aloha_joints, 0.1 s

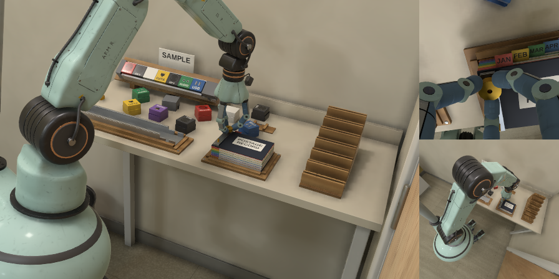R joints 5 19 101 1 49 106, 465 -40 71, 0 0 -100, -36 -93 0, 18, tips 0 -16 145, 17 2 145, -13 12 145. Torso joints 190. Base. Camera -449 -803 698, 64 59 -49, 70 -71 7
[0.083, 0.333, 1.771, 0.019, 0.848, 1.842, 0.13, 0.000, -0.016, 0.145, 0.017, 0.002, 0.145, -0.013, 0.012, 0.145, 0.190, 0.000, 0.000, 0.000]

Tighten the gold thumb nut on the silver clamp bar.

[0.081, 0.332, 1.773, 0.017, 0.847, 1.994, 0.02, 0.000, -0.003, 0.139, -0.007, 0.004, 0.135, -0.002, -0.008, 0.135, 0.190, 0.000, 0.000, 0.000]
